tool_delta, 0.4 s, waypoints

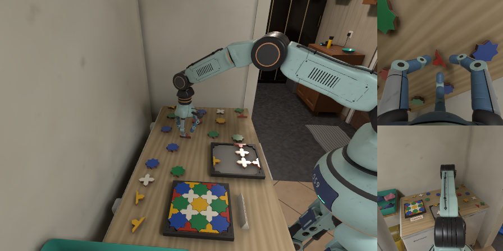R -20 541 830, 0 100 0, -96 0 -28, 43, tips 0 -29 146, 26 15 147, -26 14 147. Base. Camera 591, -1 52 85, 100 1 0

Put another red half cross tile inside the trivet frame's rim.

R499501505499499500500t500501500i500500500m500500500 B500500500
